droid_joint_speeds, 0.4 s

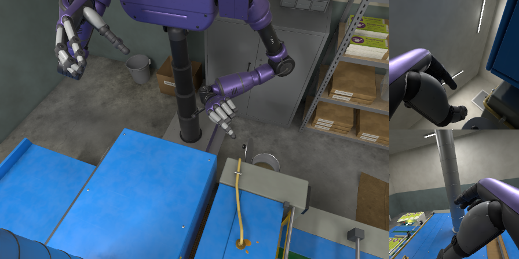R joints 50 11 -33 142 20 -97 80, 618 20 1597, 35 75 -57, 92 -14 37, 168, tips 26 -19 216, 37 182 218, 7 183 219, -22 184 213, -49 181 180. L joints -16 32 -46 118 -101 -96 72, 467 458 1125, 55 80 -25, -45 3 -89, 34, tips 26 -40 218, 26 -124 219, 11 -76 130, -17 -71 116, -37 -68 104. Torso joints 757. Camera 1149 590 2107, -53 -25 -81, -36 93 -6

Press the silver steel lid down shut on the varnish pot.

[0.00, 0.00, 0.00, 0.00, 0.00, 0.00, 0.00, 0.00, 0.000, 0.000, 0.000, 0.000, 0.000, 0.000, 0.000, 0.000, 0.000, 0.000, 0.000, 0.000, 0.000, 0.000, 0.000, 0.01, 0.01, -0.09, -0.58, -0.25, -0.07, 0.12, 0.79, 0.000, 0.000, 0.000, 0.000, 0.000, 0.000, 0.000, 0.000, 0.000, 0.000, 0.000, 0.000, 0.000, 0.000, 0.000, 0.001]
